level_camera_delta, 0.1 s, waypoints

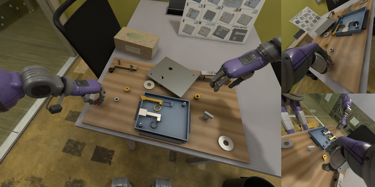R 308 378 269, 0 100 0, -99 0 -11, 46, tips 15 16 124, 24 77 126, 6 77 125, -10 40 66. L -183 464 255, 0 100 0, -81 0 -58, 9, tips 15 -33 124, 24 -57 126, 7 -56 125, -10 -41 57. Base. Head 0 58. Camera 1247, 0 85 53, 100 0 0

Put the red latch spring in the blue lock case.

R500501500500500500499t500500500m500500500r500500500 L520481499500520500491t501488496i498506498m500506497r500500500 B500500500 E502497
